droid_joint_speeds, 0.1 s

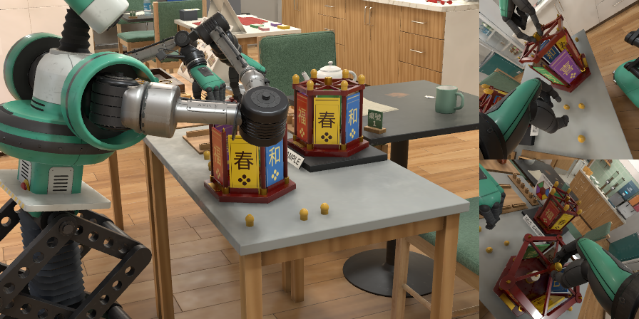R joints 90 40 -59 123 58 -102 65, 483 -72 998, 1 1 -100, 100 9 1, 13, tips 16 32 124, 24 61 125, 6 60 125, -11 43 56, -22 42 51. L joints 75 54 -52 102 102 -80 -41, 500 152 915, -1 0 -100, -11 99 0, 20, tips 15 -23 124, 15 -71 126, 6 -44 74, -10 -41 66, -22 -39 60. Torso joints 176. Base. Camera -449 -1445 1398, 52 79 -32, 83 -56 -3

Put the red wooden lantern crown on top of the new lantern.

[-0.01, 0.00, -0.07, 0.02, -0.07, 0.01, -0.05, 1.00, 0.000, 0.000, 0.000, 0.000, 0.000, 0.000, 0.000, 0.000, 0.000, 0.000, 0.000, 0.000, 0.000, 0.000, 0.000, 0.00, 0.00, 0.00, 0.00, 0.00, 0.00, 0.00, 0.79, 0.000, 0.000, 0.000, 0.000, 0.000, 0.000, 0.000, 0.000, 0.000, 0.000, 0.000, 0.000, 0.000, 0.000, 0.000, 0.000, 0.000, 0.000, 0.00]
